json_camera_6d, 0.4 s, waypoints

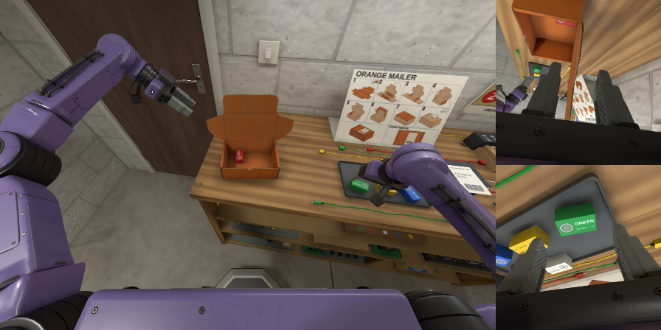R 403 55 556, 18 27 95, -89 -37 27, 76. L -200 -196 563, 67 46 59, 0 -79 62, 40. Base. Head 0 52. Camera 557, 0 -61 -79
{"right": {"position": [0.403, 0.055, 0.556], "rotation": [-0.421, 0.890, -0.176, -0.889, -0.367, 0.274], "gripper": 0.076}, "left": {"position": [-0.200, -0.196, 0.563], "rotation": [-0.743, 0.414, 0.526, -0.002, -0.788, 0.616], "gripper": 0.040}, "base": [0.000, 0.000, 0.000], "head": [-0.001, 0.909]}

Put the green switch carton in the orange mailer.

{"right": {"position": [0.416, 0.071, 0.608], "rotation": [-0.416, 0.892, -0.178, -0.891, -0.360, 0.276], "gripper": 0.076}, "left": {"position": [-0.200, -0.196, 0.563], "rotation": [-0.743, 0.414, 0.526, -0.003, -0.788, 0.616], "gripper": 0.040}, "base": [0.000, 0.000, 0.000], "head": [0.001, 0.907]}
